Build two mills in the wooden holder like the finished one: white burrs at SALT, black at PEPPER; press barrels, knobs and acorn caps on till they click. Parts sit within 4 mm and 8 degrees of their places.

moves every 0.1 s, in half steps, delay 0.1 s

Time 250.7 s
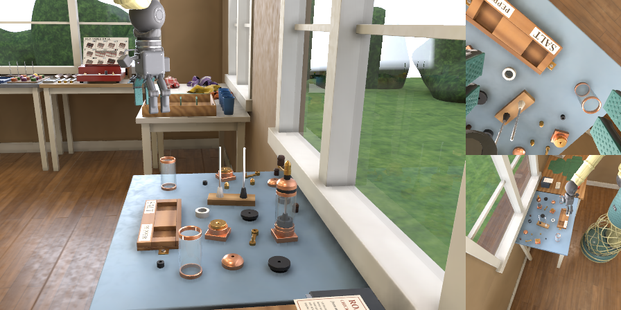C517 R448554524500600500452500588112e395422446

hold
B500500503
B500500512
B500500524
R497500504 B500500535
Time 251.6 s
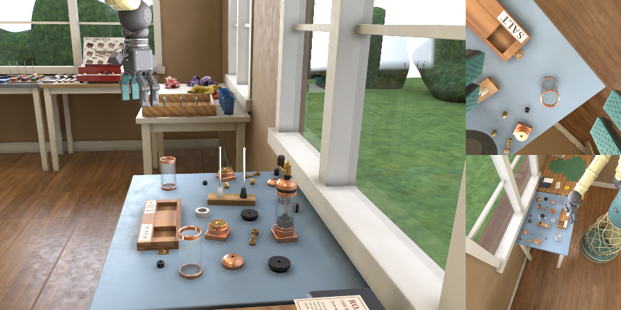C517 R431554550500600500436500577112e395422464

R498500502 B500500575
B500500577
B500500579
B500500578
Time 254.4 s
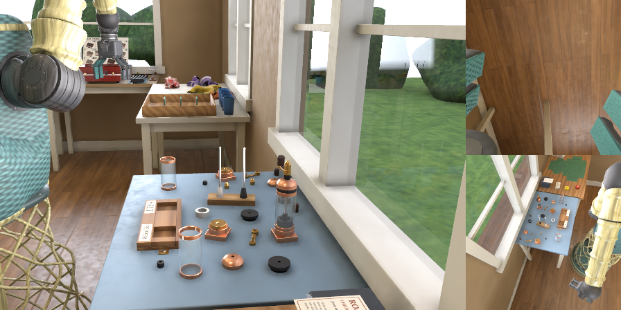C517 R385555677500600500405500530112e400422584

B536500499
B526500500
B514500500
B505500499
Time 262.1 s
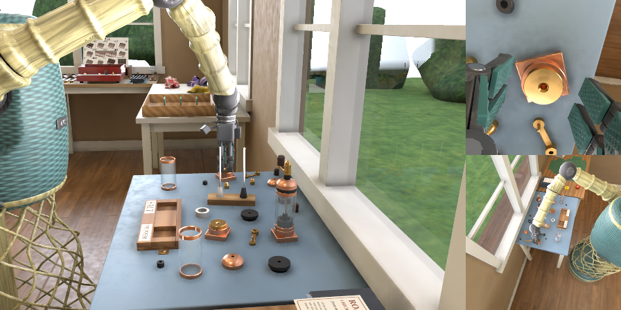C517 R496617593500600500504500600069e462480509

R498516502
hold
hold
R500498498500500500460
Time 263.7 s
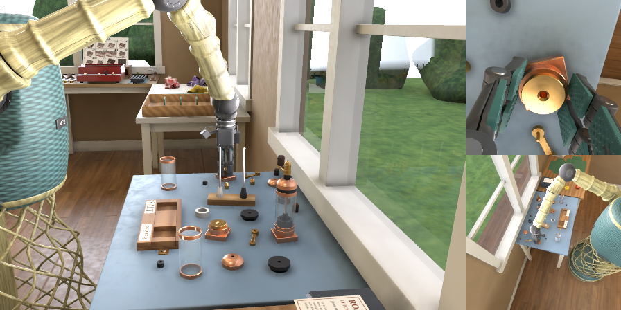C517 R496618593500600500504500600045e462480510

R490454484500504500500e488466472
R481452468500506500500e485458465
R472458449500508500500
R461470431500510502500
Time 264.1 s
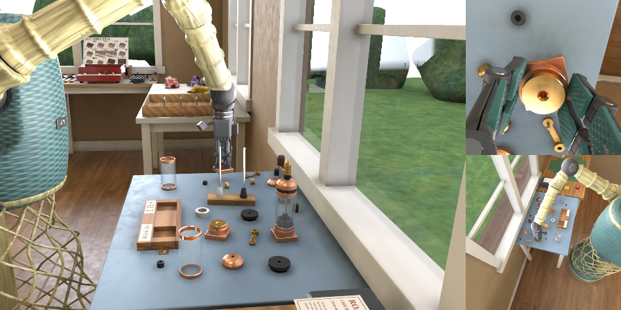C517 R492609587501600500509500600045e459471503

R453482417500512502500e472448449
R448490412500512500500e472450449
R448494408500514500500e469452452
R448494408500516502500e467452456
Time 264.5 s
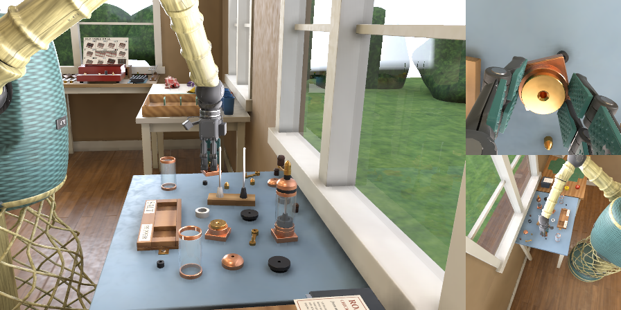C517 R481606568501600501518499598045e452459492

R446496408498516502500e466456460
R448496410498516502500e466458462
R448498410498514502500e465460464
R448498408498514500500e463460466
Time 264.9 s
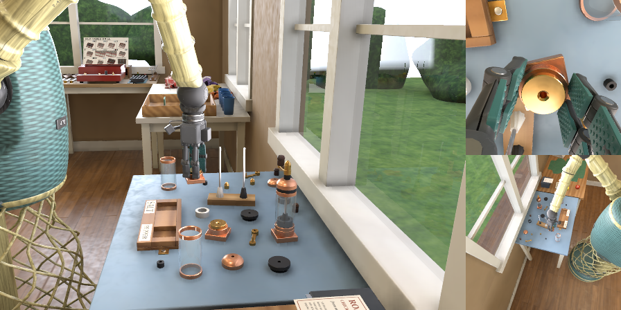C517 R470606548500600501529499596045e444450484

R448498408500514500500e463462468
R450500413500512502500e464466472
R454506422498510502500e472474483
R462514435498508500500e481484495
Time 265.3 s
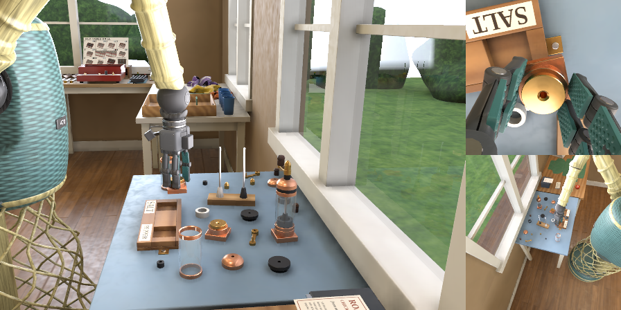C517 R459606530500600501538499593045e437442478

R477518458e492494509
R487520478
R495512491
R498504498
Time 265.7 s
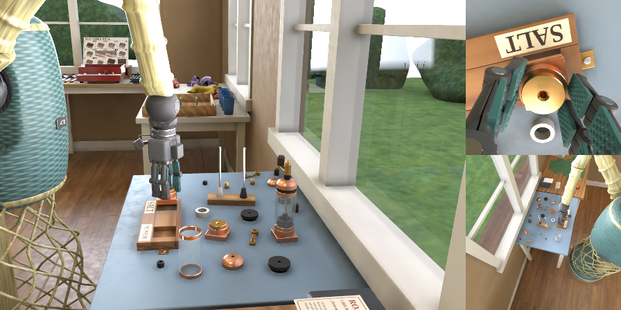C517 R456610523501600500539499592045e436442481

hold
hold
hold
R500500502e507506483
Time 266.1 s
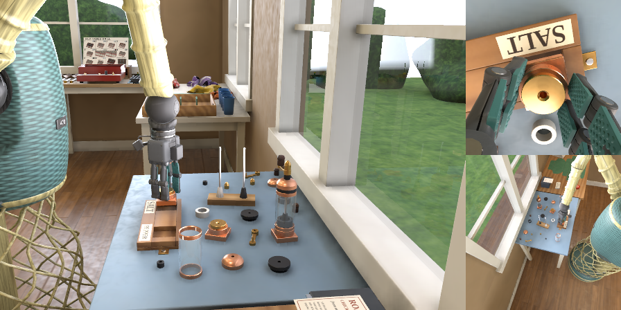C517 R456610523501600500539499592045e436442481

Re511512467
Re512514462
R500502500498502498500e509510481
R500506500491502490500e494494548
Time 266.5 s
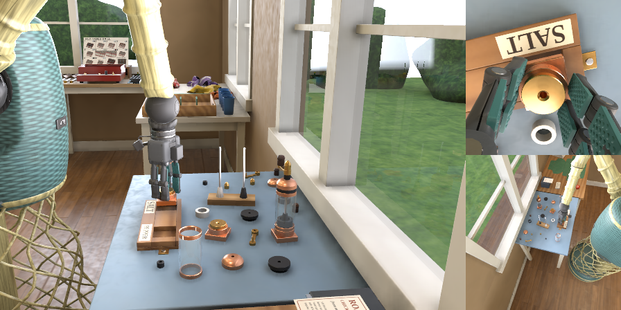C517 R456610523501600500540499592045e439444475

R500510502486502484500e480480610
R499510506486502484500
R495510505492500489500
R491506505
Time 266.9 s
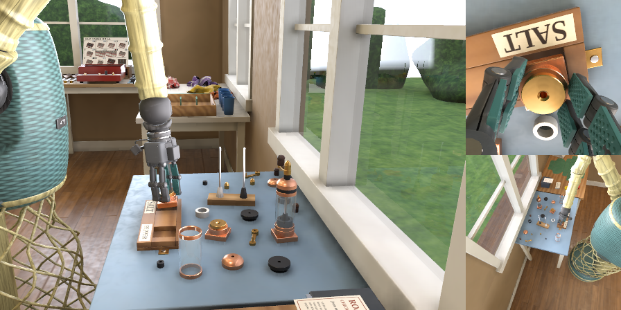C517 R455613524511599492541503591045e434441499

R489504506500500500500
R495506503503500507500e517512468
R502512500508500511500e539524421
R505518497515500517500e555540375
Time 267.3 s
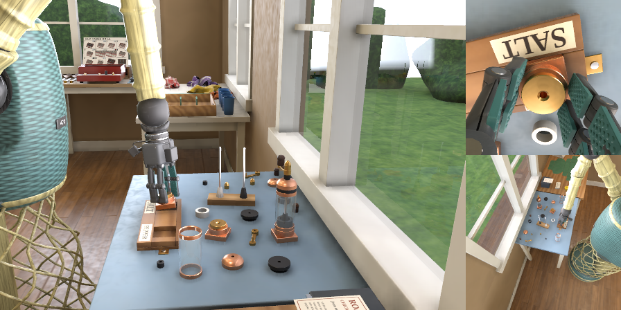C517 R454614524508599493541504591045e437443495

R505518495516502515500e551544377
R503514496509502510500e533532424
R502508500
R500504502
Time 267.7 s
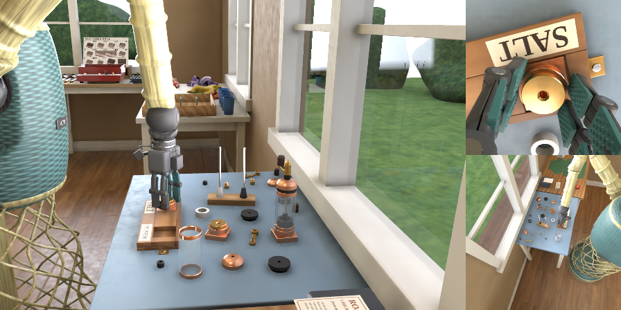C517 R455617523500600500541500591045e444449478

R500504502500500500500
R498504498
R498504500
R500504500500500500524
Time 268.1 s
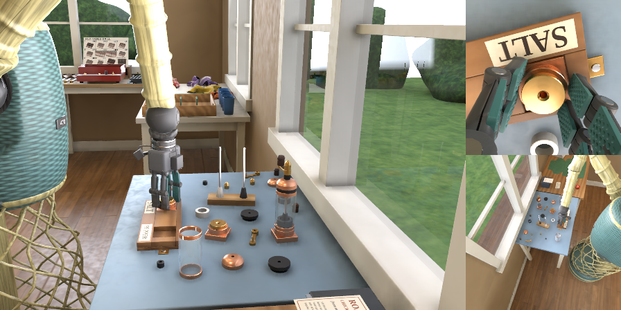C517 R455617523500600500541500591045e444449478

hold
R500504500
hold
R498494500
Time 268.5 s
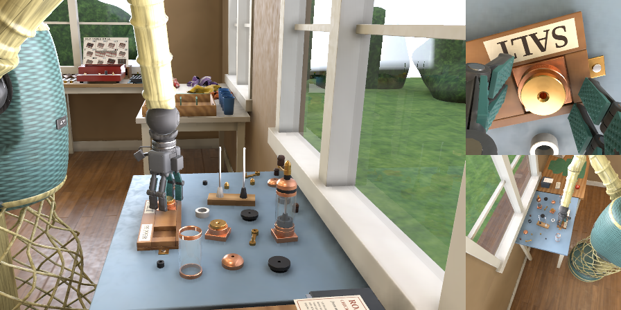C517 R455618524500600500541500591069e444449479

R498480500
R500466500
R505462497e483490442
R514464488e487496433
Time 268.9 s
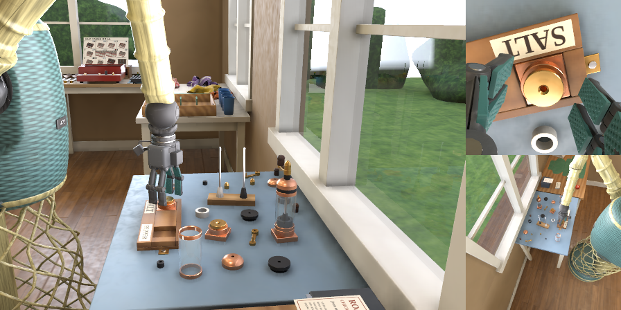C517 R456612523501600500541500591069e441447472

R531474475e492502428
R545480461e494512424
R559490449
R571494439
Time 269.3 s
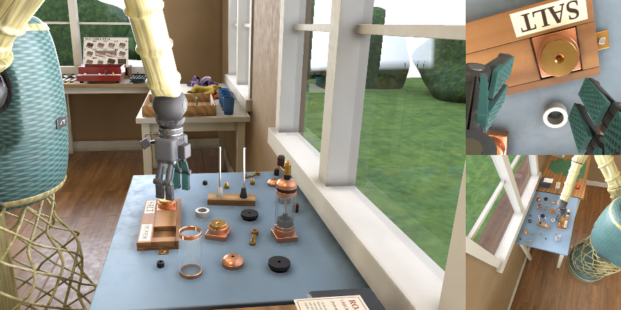C517 R465607515500600500541499591069e439449455

R576496433e500532415
R576496433
R575498435500500500500
R571500439e502534441
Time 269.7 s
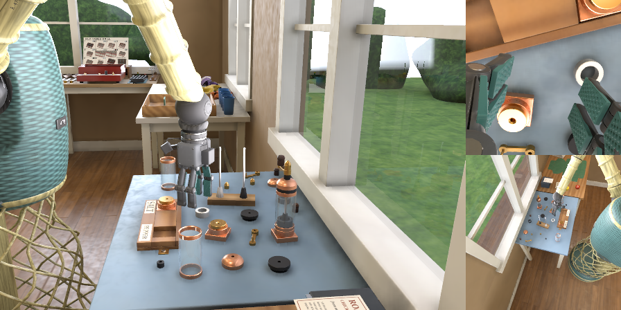C517 R481606501500600501541499591069e439456438

R561506447e504532454
R547512459e507526473
R528516476e510518491
R514516490e510512502
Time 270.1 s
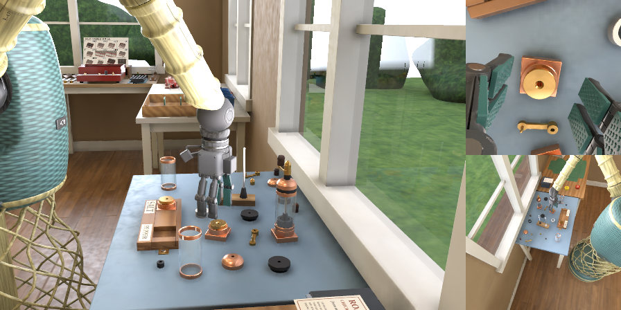C517 R492609492500600501541499591069e440462430

hold
R502502500
hold
hold
R500512500
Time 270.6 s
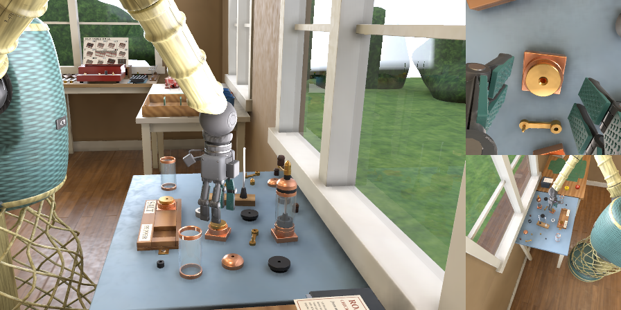C517 R493610492500600501541499591069e441463430

R500526500
R500536500
R500536502e522518514
R498528502e517516509
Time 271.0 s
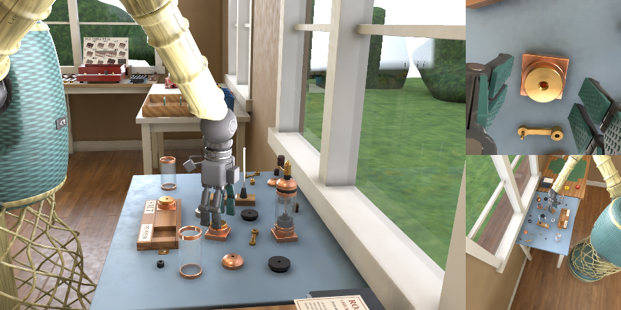C517 R493616492500600501541499591069e445466433

R500518500498500500500e511510508
Re505504505
hold
hold
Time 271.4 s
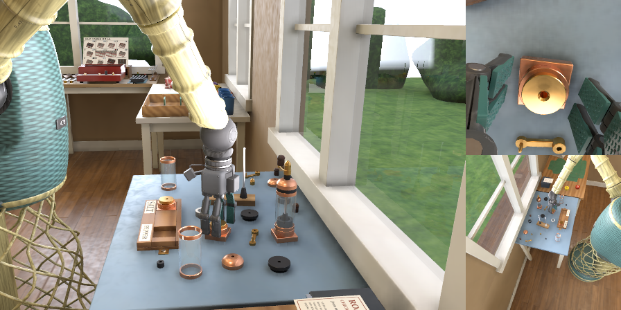C517 R493619492500600500541500591069e446467434

R498500502500500500460
R500500502500500500460
R500500500500500500460
R500500500500500500460
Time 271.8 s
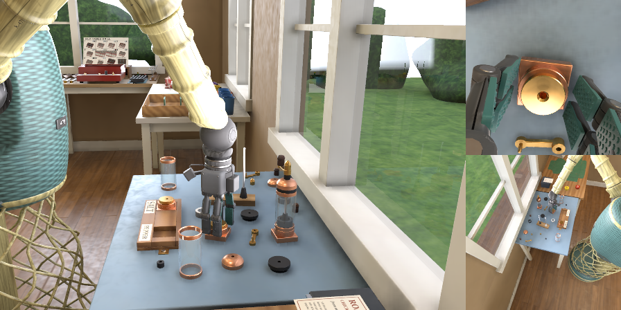C517 R493619492500600500541500591046e446467434

R500500500500500500490
R500500502500500500490
R500500502500500500490
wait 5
R498484500500498500500
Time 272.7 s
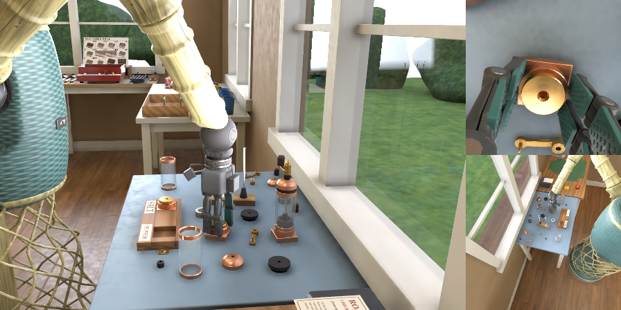C517 R493619492500600500541500591046e446467434

R494466499500496500500
R484456497500492500500
R470458495500488500500
R451470492500482500500e464478470
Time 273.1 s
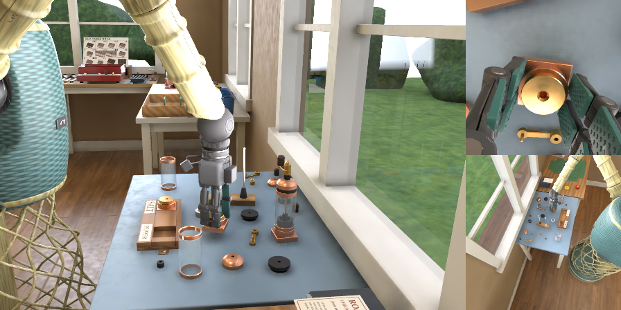C517 R489611491500600500536500593046e441462431

R431480491500478500500e462480469
R411488487500472502500e460476473
R403490486500470502500e460476475
R411494487500474502500e465478480
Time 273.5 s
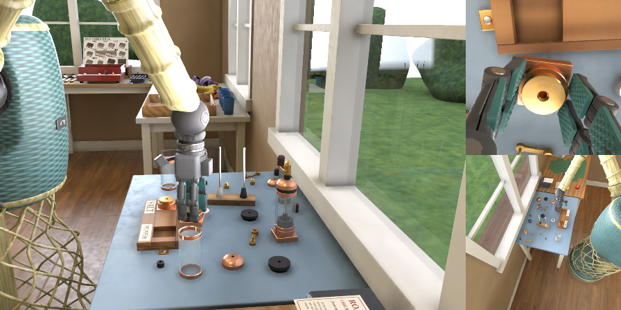C517 R472608488501600500517500599046e432457425

R425500488500480502500e474484486
R451508492500488502500e490494496
R474512498500494500500e502500502
R490508500500496500500e504502503
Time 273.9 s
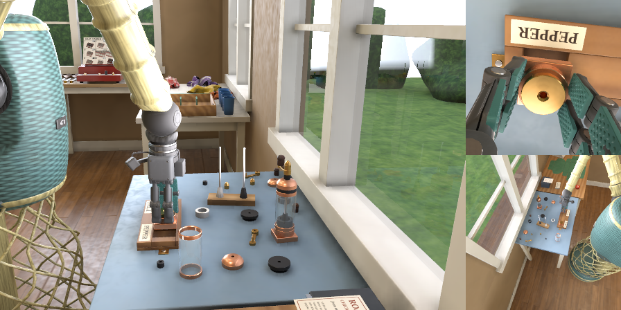C517 R460610487500600500506500600046e429454424

hold
hold
hold
R502506498493500491500
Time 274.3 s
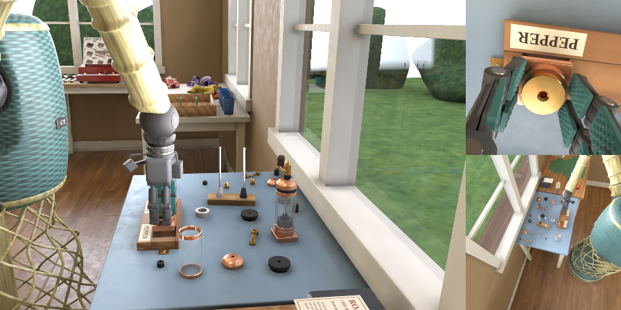C517 R460610486500600500505500600046e429454424

R504514499486500484500
R502514502485500483500
R497510506490500488500
R491508505
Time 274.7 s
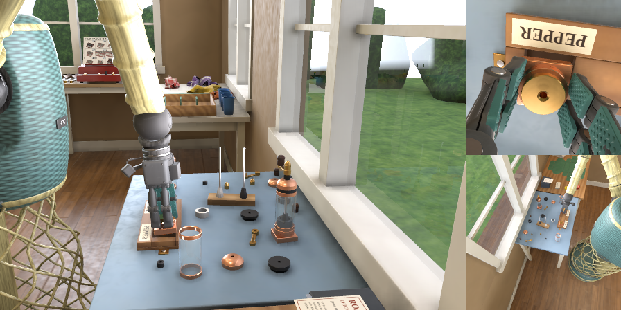C517 R460613487511599491506508600046e434449441

R489504506
R493506505503500505500
R500510502507500509500
R505516497512500514500
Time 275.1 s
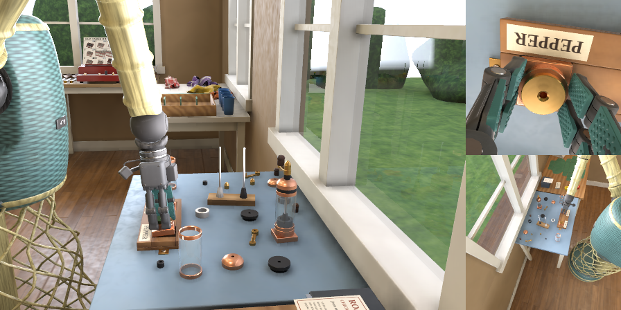C517 R459615487508599493505506600046e435450440

R507516495514502516500
R505512497510500512500
R502508498
hold
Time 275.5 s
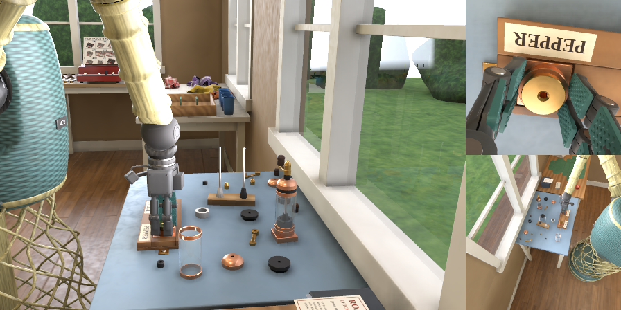C517 R460617486500600501505499600046e435456430

hold
R500506500500500500523
hold
hold
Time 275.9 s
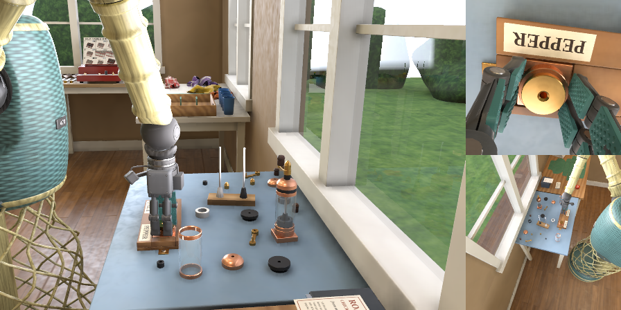C517 R460618486500600500505500600064e436456431

hold
R500490500
R500474500
R501464504
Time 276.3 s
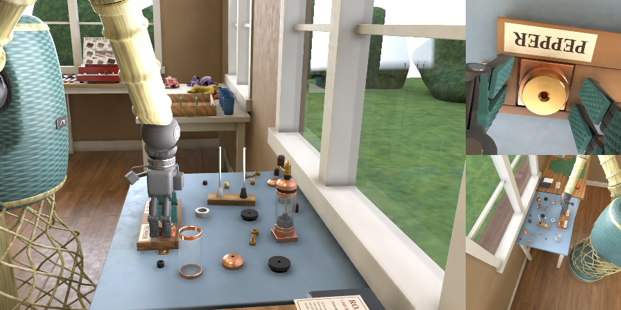C517 R460615486500600500505500600069e434455430

R503462507
R509468518
R520476536e502498511
R533484556500502500497e522504528
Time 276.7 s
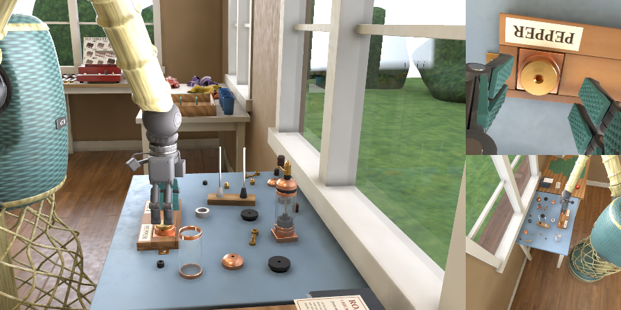C517 R463608492500600500505500600069e431452430

R545492572e537510545
R549496581500500500490e544514554
R551496585e544516556
R548498581e540516553
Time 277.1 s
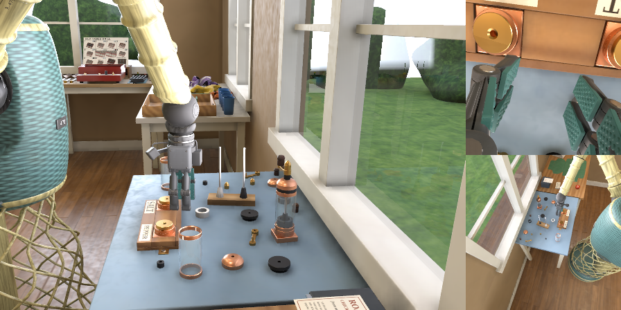C517 R472607507500600500506500600059e440455441

R543502572e537518549
R533512556e534520542
R524522538
R515532523
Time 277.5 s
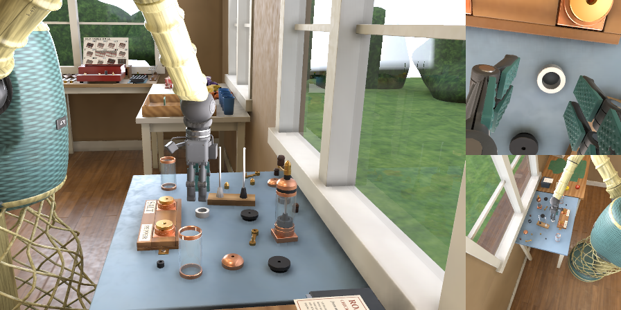C517 R480610519500600500506500600059e447459451

R506532511
R501524504
hold
hold
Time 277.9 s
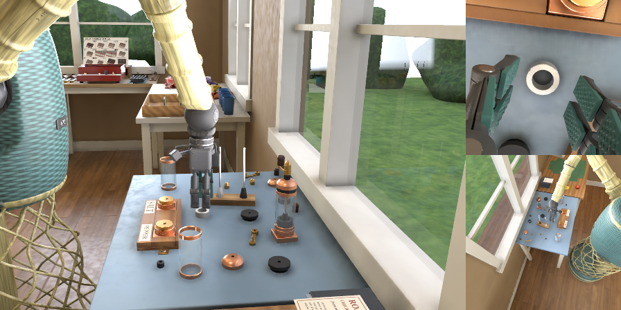C517 R481615521500600500506500600059e450462454

hold
R500500500
R500502500
R500512500
R500522500
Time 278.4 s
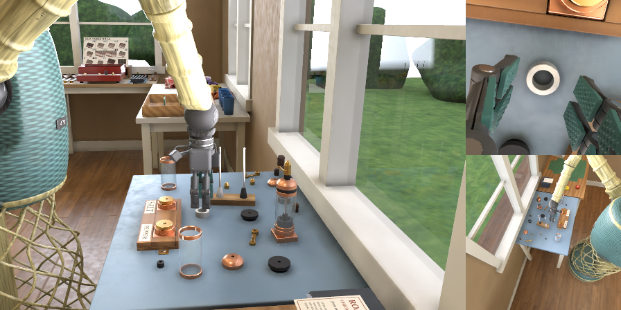C517 R481615521500600500506500600059e451462455

R500530500e517518509
R500530502
R500524500
R500516500
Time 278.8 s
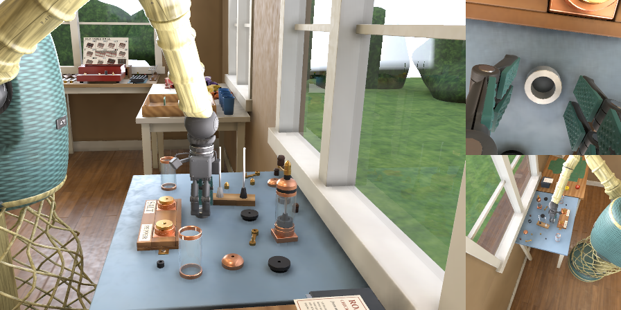C517 R481621521500600500506500600059e454466457

hold
hold
hold
R498500500500498500460
